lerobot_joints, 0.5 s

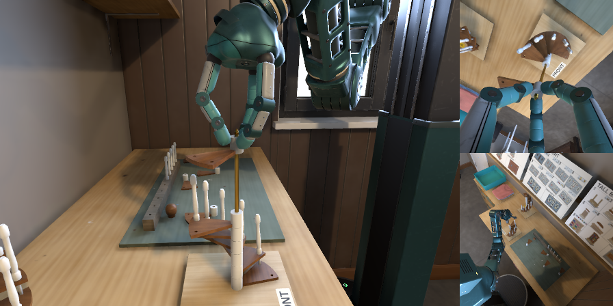R joints -55 47 89 -32 -96 -138, 453 436 259, 13 17 -98, -99 -2 -13, 14, tips 0 -15 152, 14 8 152, -12 7 153. Torso joints 721. Base. Camera 473 779 337, -3 -96 -28, -100 3 -1
{"j1.pos": -55.3, "j2.pos": 47.2, "j3.pos": 89.2, "j4.pos": -31.6, "j5.pos": -96.2, "j6.pos": -138.0, "grip.pos": 9, "thumb_x.pos": 0.0, "thumb_y.pos": -15.0, "thumb_z.pos": 152.4, "index_x.pos": 13.8, "index_y.pos": 8.0, "index_z.pos": 152.0, "middle_x.pos": -12.5, "middle_y.pos": 7.2, "middle_z.pos": 152.7, "t1.pos": 721.5, "forward.pos": 0.0, "left.pos": 0.0, "turn_left.pos": 0.0}

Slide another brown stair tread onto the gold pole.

{"j1.pos": -55.3, "j2.pos": 31.5, "j3.pos": 100.2, "j4.pos": -33.4, "j5.pos": -81.4, "j6.pos": -122.9, "grip.pos": 0, "thumb_x.pos": 0.0, "thumb_y.pos": -11.7, "thumb_z.pos": 151.1, "index_x.pos": 7.7, "index_y.pos": 4.9, "index_z.pos": 149.0, "middle_x.pos": -6.3, "middle_y.pos": 6.1, "middle_z.pos": 150.2, "t1.pos": 721.5, "forward.pos": 0.0, "left.pos": 0.0, "turn_left.pos": 0.0}
